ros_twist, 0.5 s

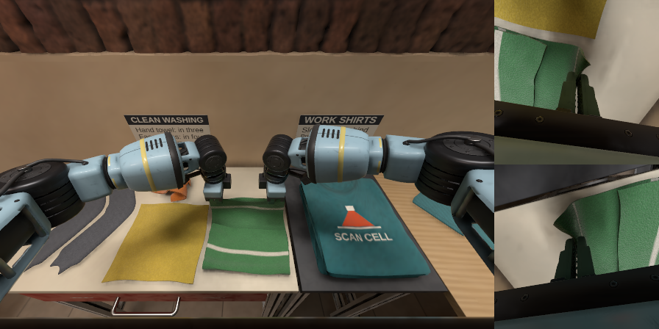R 504 -78 901, 5 1 -100, -100 0 -5, 4. L 507 91 899, 6 -1 -100, 100 -2 6, 5. Base. Head 0 44. Camera 139 0 1411, 72 0 -69, 0 -100 0

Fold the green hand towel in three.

right_twist: {linear: {x: -0.178, y: -0.005, z: 0.027}, angular: {x: -0.01, y: -0.36, z: 0.00}}
right_gripper: {position: 0.000}
left_twist: {linear: {x: -0.177, y: 0.001, z: 0.029}, angular: {x: -0.01, y: -0.36, z: 0.00}}
left_gripper: {position: 0.007}
cmd_vel: {linear: {x: 0.000, y: 0.000}, angular: {z: 0.000}}
head: {pan: 0.00, tilt: 0.00}
